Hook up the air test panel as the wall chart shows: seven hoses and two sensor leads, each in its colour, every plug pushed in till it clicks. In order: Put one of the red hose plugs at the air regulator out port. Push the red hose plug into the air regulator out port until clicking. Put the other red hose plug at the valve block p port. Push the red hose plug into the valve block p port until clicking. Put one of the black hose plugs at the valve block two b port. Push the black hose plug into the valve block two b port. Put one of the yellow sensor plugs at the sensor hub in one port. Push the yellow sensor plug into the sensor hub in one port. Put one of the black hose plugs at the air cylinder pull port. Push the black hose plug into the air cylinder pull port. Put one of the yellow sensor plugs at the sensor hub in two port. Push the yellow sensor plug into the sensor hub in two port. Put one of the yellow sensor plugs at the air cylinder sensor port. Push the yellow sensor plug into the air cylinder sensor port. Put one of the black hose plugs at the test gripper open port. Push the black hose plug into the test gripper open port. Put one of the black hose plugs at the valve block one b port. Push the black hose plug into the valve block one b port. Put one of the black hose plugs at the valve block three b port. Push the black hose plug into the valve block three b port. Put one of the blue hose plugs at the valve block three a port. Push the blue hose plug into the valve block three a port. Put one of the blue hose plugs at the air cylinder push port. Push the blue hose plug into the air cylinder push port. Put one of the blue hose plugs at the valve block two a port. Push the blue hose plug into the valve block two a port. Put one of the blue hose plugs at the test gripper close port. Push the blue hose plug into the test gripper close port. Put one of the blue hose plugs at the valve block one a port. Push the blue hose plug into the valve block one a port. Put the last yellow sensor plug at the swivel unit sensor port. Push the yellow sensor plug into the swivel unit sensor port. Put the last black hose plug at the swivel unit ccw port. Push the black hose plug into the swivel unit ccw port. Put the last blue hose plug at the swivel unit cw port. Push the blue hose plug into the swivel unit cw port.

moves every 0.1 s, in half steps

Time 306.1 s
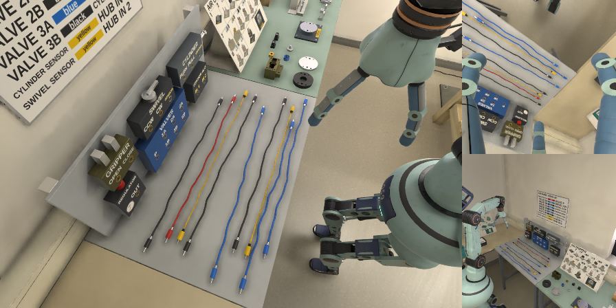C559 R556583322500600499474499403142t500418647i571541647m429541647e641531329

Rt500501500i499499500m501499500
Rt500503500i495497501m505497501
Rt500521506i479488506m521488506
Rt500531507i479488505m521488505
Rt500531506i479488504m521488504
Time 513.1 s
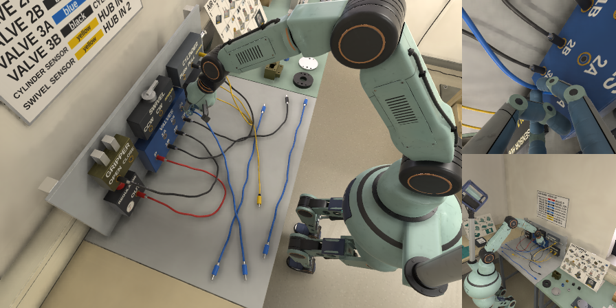C559 R469671396460591514415458531015t500528600i508500647m490500646e559567354

Rm520494488
Rt500500502m522498488
hold
Ri497501498m497502500
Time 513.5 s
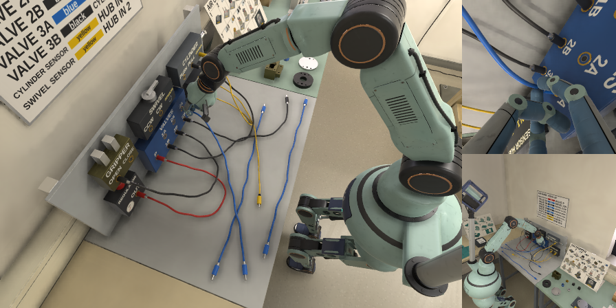C559 R469671396460591514415458531015t500528602i510500647m493501646e559567354

Ri509505499m491504499
Rt500500499m491503500
Rt500500498i509504499m491504499
Ri505505501m494505501
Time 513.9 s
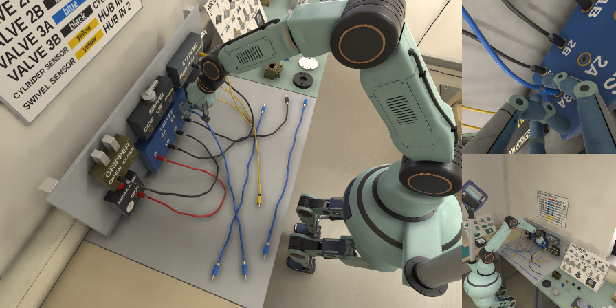C559 R469671396461591514415458531027t500528601i518505646m483505645e559567354

Ri500504501m498505501
Rt500500501m501503502
Ri498502500m502502501
Rt500500502
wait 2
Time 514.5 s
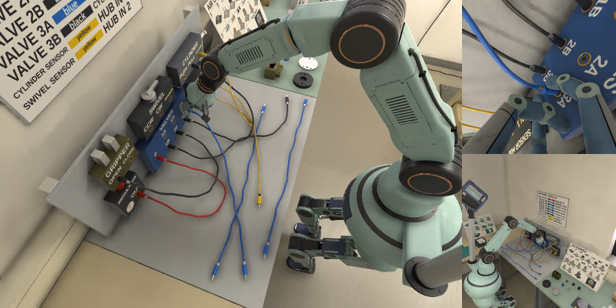C559 R469671396461591514415458531029t500529603i517509646m483510647e559567354

R504502499
R507504496
R507502496
R503502497
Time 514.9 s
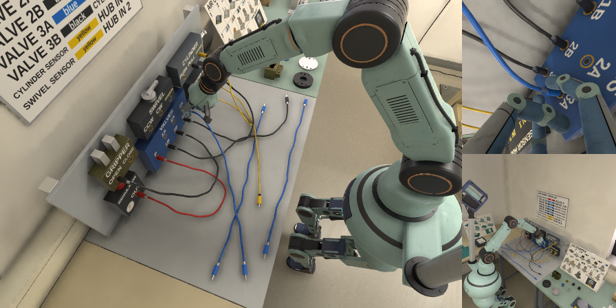C559 R471672395460591514415458531029t500529603i517509646m483510647e560566353

R501502499
hold
hold
Ri492496500m508495500
Ri490495500m510494500
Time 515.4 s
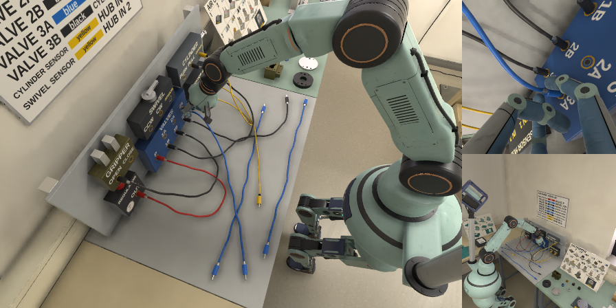C559 R471672395461591514415458531024t500529603i514508647m487508647e560566353

Ri490494499m510494499
hold
Ri491495496m509495496
Ri486494494m513494493
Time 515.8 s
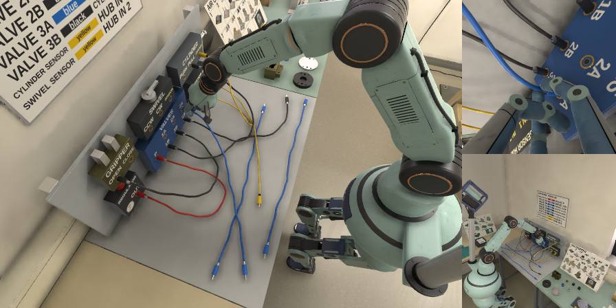C559 R471672395460591514415458531017t500528603i510504647m490504648e560566353

Ri483493491m517493490
Rt500500498i481493489m519493488
Rt500500499i480493488m520494488
Ri480494488m521495488
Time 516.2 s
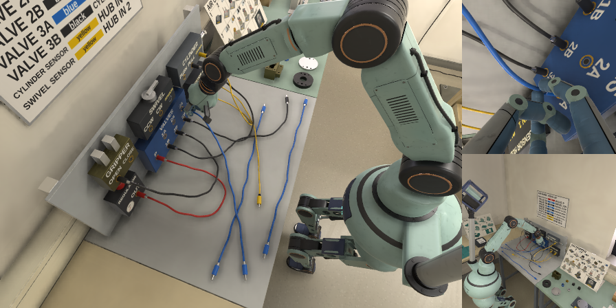C559 R470672395460591514415458531016t500529601i508503647m491503647e560566353

hold
hold
R499502501
R493502504
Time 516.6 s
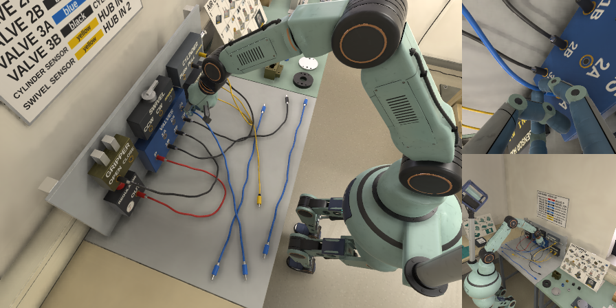C559 R470672396460591514415458531015t500528602i509502647m491502647e559567353

R486502508
R480502508
R478500509
R476500509t500500499i494510500m506510500
